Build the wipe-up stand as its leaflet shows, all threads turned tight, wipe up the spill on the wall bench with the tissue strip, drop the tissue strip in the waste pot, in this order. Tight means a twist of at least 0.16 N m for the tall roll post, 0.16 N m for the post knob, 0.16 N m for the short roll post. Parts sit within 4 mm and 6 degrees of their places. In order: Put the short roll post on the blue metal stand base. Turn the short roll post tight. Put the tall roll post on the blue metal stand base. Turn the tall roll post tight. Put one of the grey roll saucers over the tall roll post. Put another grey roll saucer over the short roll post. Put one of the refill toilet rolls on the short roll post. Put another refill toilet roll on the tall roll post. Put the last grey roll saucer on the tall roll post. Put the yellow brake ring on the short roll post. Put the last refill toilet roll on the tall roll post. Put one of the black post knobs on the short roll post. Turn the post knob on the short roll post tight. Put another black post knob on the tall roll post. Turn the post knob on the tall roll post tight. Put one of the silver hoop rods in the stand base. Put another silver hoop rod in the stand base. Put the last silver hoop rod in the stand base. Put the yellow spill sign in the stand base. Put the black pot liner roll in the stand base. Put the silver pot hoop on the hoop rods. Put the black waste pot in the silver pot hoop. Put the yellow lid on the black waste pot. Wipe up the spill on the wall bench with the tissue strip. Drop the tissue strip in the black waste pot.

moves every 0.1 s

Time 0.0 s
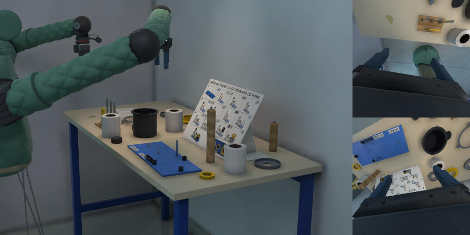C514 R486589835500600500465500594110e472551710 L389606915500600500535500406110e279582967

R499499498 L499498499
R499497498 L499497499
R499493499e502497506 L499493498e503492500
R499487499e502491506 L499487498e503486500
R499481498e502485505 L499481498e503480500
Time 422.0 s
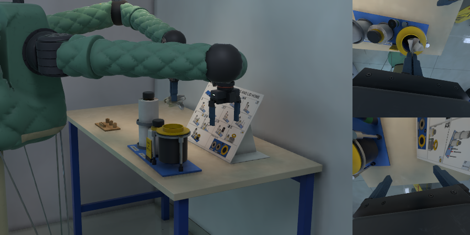C514 R549632757500600500582500558109e531554634 L500610750499600500533500406002e436531856

L498529500
L498517500
L498510500
hold
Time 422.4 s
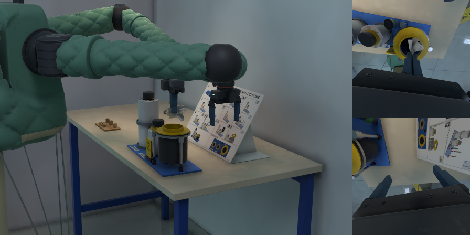C514 R549632757500600500582500558109e531554634 L500620750500600500533500406002e438537856

hold
hold
L499499500
hold
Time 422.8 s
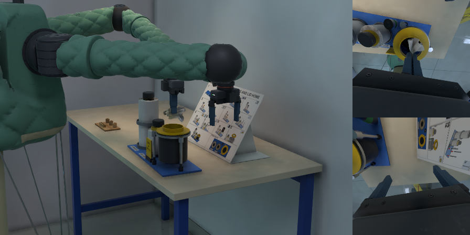C514 R549632757500600500582500558109e531554634 L500620750500600500533500406002e438537856

L498499500
L498499501
hold
hold
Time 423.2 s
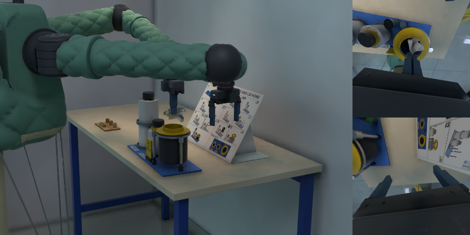C514 R549632757500600500582500558109e531554634 L500620750500600500533500406002e437537856

hold
hold
hold
hold
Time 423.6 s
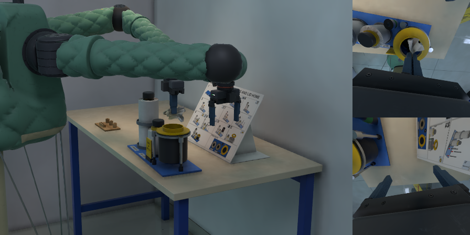C514 R549632757500600500582500558109e531554634 L500620750500600500533500406002e437537856

hold
hold
hold
hold
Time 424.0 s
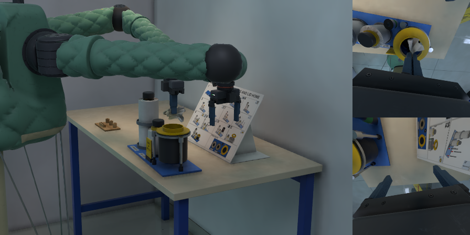C514 R549632757500600500582500558109e531554634 L500620750500600500533500406002e437537856

hold
hold
hold
hold
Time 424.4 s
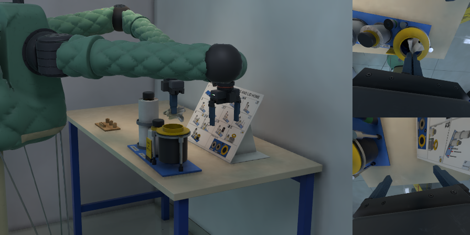C514 R549632757500600500582500558109e531554634 L500620750500600500533500406002e437537856

hold
hold
hold
hold
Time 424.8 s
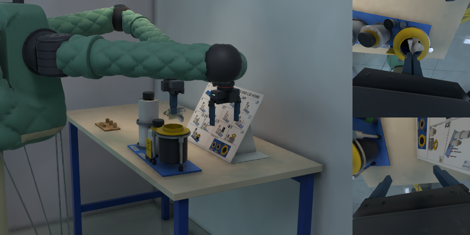C514 R549632757500600500582500558109e531554634 L500620750500600500533500406002e437537856

hold
hold
hold
L498500500
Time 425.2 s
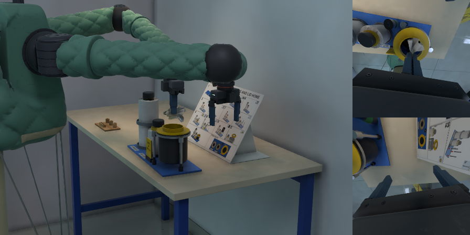C514 R549632757500600500582500558109e531554634 L500620750500600500533500406002e437537856

L498510499
L497521499
L497527499
L498527500e505518496
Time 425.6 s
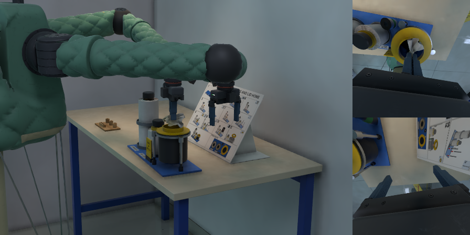C514 R549632757500600500582500558109e531554634 L499628749500600500533500406002e438542856

L498527500
L499526500
L499525500
L498525500
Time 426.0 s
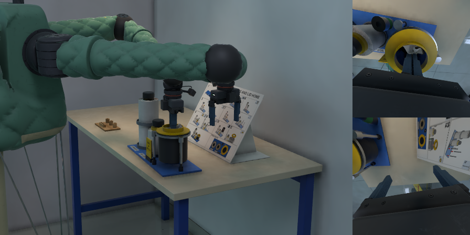C514 R549632757500600500582500558109e531554634 L499640749500600500533500406002e440548855

L498525500
L499525500e504519496
Re502502505 L499521501e503515496
L499513500e503511496
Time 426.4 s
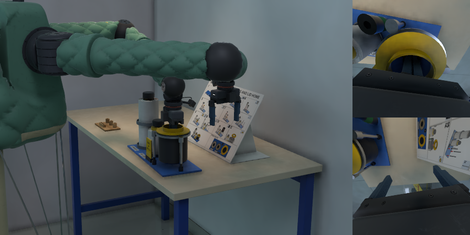C514 R549631757500600500582500558109e531553634 L499650750500600500533500406002e441554854

L498507500e502510497
hold
L498499500
hold
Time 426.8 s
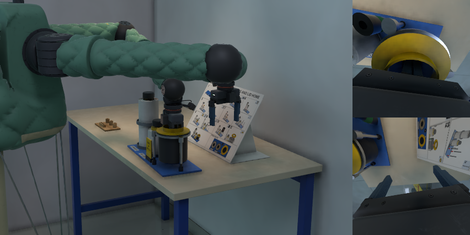C514 R549632757500600500582500558109e531554634 L499652749500600500533500406002e441555853

hold
hold
hold
hold
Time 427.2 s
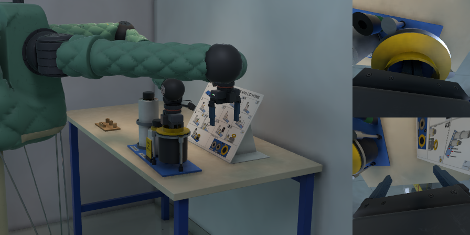C514 R549632757500600500582500558109e531554634 L499652749500600500533500406002e441555853

hold
L499498500500500500530
hold
hold
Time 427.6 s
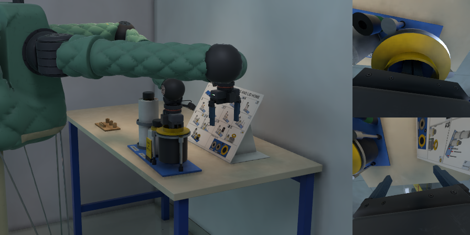C514 R549632757500600500582500558109e531554634 L499652749500600500533500406002e441555853

hold
hold
hold
hold
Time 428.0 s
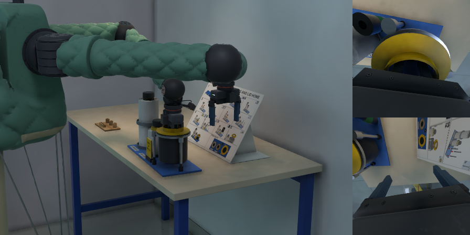C514 R549632757500600500582500558109e531554634 L499652749500600500533500406032e441555853

hold
hold
L499496500
L499492500
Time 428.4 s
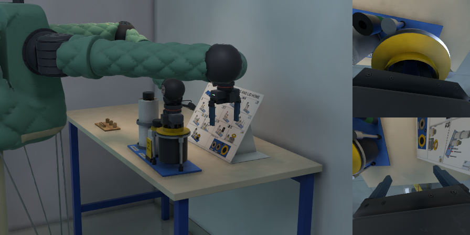C514 R549632757500600500582500558109e531554634 L499652749500600500533500406032e441555853

L498488500
L498486500
L498484500
L499483500
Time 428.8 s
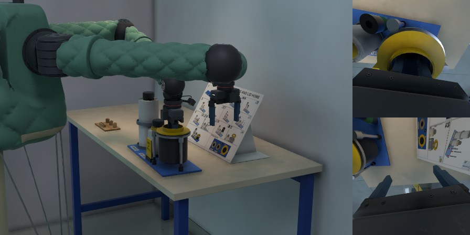C514 R549632757500600500582500558109e531554634 L499647749500600500533500406032e440552854

L499484500
L499486501
L498488501e501496498
L498490500
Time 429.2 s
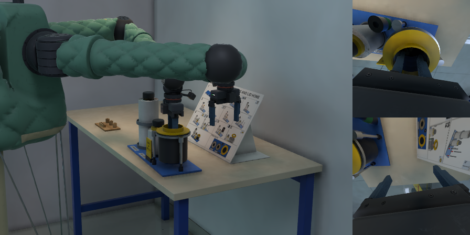C514 R549632757500600500582500558109e531554634 L499641750500600500533500406032e440549855

L499493499
L499495500
hold
hold
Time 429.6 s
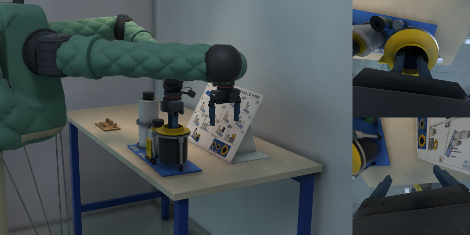C514 R549632757500600500582500558109e531554634 L499639749500600500533500406032e440548855

hold
L499498500
hold
hold
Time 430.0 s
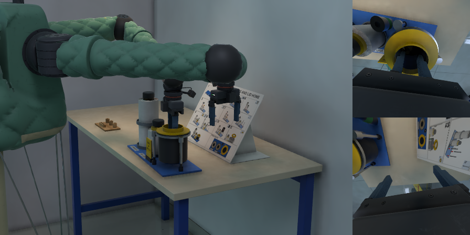C514 R549632757500600500582500558109e531554634 L499639750500600500533500406032e440548855

hold
hold
L498490500
L498481500500500499507
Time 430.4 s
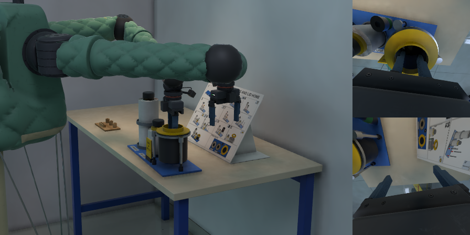C514 R549632757500600500582500558109e531554634 L499638749500600500533500406032e440547855

L499469500
L498463500500500500531e499484499
L498456500e498479499
L498452500500500500532e497477499
